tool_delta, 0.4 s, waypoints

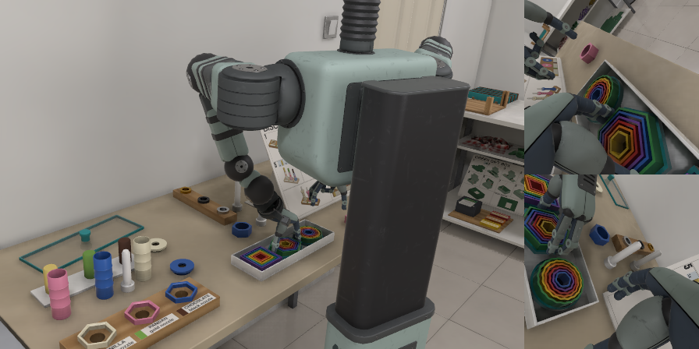R 215 588 1263, -2 100 0, -97 -1 23, 72, tips 13 -3 104, 20 81 105, 5 82 105, -9 33 55. L 97 655 1150, 2 100 -1, -67 0 -74, 78, tips 12 6 104, 20 -85 106, 5 -84 105, -8 -36 48. Base. Camera 681, 2 38 93, 100 -5 0

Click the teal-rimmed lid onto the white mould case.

R500500500t500500500i500500500m500501500r500500500 L500499490501501501502t500501500i500500500m500498500r500502506 B500500500
